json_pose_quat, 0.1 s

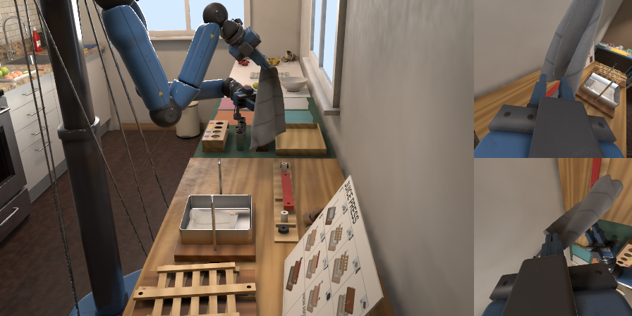R 505 -80 445, 69 15 -70, -72 19 -67, 2. L 517 34 263, 41 -90 -15, -91 -42 1, 27. Base. Camera 232 -1426 709, 12 91 -40, 99 -14 -3
{"right": {"position": [0.505, -0.080, 0.445], "rotation": [0.338, -0.608, 0.694, -0.186], "gripper": 0.002}, "left": {"position": [0.517, 0.034, 0.263], "rotation": [0.354, 0.639, -0.408, 0.547], "gripper": 0.027}, "base": [0.000, 0.000, 0.000]}

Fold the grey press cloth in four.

{"right": {"position": [0.506, -0.080, 0.445], "rotation": [0.338, -0.607, 0.695, -0.185], "gripper": 0.001}, "left": {"position": [0.517, 0.018, 0.265], "rotation": [0.332, 0.656, -0.393, 0.553]}}
